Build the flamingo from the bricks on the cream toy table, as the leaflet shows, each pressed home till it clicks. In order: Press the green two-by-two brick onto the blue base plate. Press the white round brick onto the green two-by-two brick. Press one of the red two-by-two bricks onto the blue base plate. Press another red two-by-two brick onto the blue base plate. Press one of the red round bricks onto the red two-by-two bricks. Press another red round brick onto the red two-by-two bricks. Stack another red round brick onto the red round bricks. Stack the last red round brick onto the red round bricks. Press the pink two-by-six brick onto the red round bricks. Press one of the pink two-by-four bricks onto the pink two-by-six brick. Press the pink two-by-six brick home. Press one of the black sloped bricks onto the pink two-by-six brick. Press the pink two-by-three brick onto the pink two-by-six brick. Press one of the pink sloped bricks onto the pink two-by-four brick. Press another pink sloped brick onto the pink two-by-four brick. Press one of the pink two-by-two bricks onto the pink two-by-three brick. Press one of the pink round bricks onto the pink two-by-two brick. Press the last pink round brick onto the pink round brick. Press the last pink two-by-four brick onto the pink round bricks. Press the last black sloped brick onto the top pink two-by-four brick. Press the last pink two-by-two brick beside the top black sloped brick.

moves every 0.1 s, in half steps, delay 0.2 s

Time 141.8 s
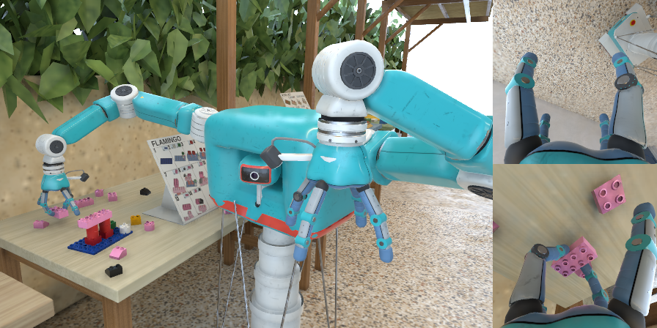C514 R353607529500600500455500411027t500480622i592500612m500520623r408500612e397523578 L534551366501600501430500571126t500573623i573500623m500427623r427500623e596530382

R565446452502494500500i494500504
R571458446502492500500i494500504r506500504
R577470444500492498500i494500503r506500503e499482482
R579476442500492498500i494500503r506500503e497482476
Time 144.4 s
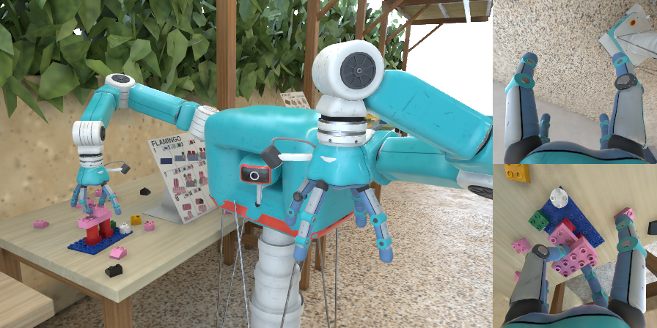C514 R397594496499600501469501405025t500481622i576500621m500520622r423500621e396514564 L534551366501600501430500571126t500573623i573500623m500427623r427500623e596530382

R502502500
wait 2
R502498500500502500500
R504496498
R504498498
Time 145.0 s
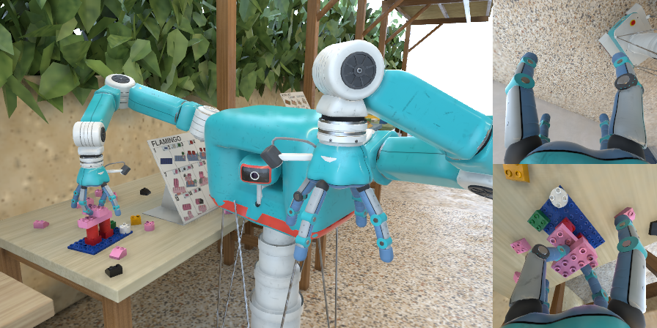C514 R397594496499600501469500405025t500481622i576500622m500519622r424500622e396514563 L534551366501600501430500571126t500573623i573500623m500427623r427500623e596530382

hold
hold
R500500502
R502504502
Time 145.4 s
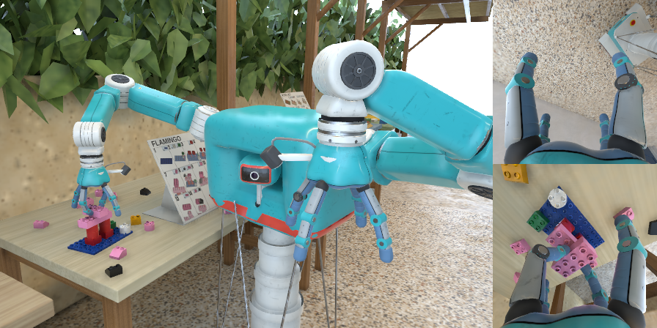C514 R397594495499600501468500405025t500481622i576500622m500519622r424500622e396514563 L534551366501600501430500571126t500573623i573500623m500427623r427500623e596530382

R502508502
R502512502
R500512502
R500512502
R500514502
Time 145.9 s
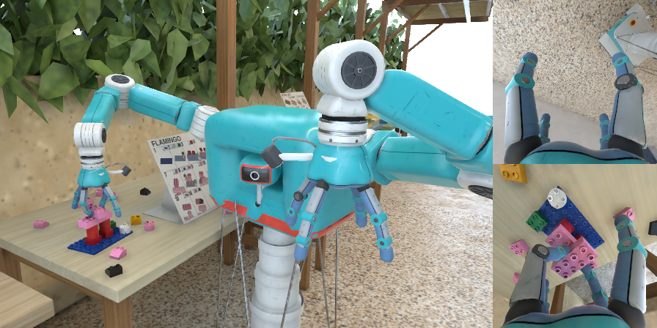C514 R398595495499600500468500405025t500481622i576500622m500519622r424500622e396515563 L534551366501600501430500571126t500573623i573500623m500427623r427500623e596530382

R502514502
R502514502
hold
hold
